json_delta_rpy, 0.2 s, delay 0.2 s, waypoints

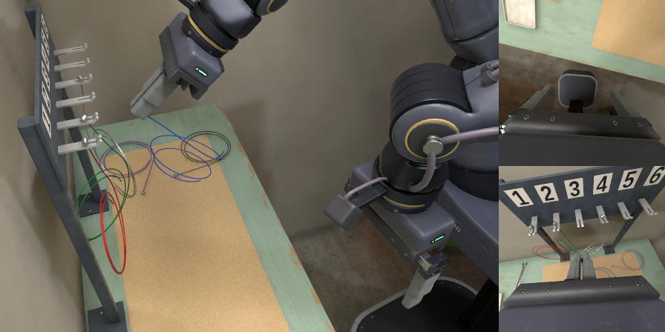R 636 -306 326, 70 -17 -70, -24 -97 0, 5. L 445 -21 214, 0 0 -100, 0 -100 0, 110. Camera 728 180 671, -33 -64 -69, -89 46 0

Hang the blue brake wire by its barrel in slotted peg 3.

{"right": {"position": {"x": 27.4, "y": -12.8, "z": 46.9}, "rotation": {"roll": -3.1, "pitch": -11.4, "yaw": 5.2}, "grip": 0.00}, "left": {"position": {"x": 0.4, "y": -0.3, "z": 0.2}, "rotation": {"roll": -0.1, "pitch": -0.1, "yaw": 0.0}}}
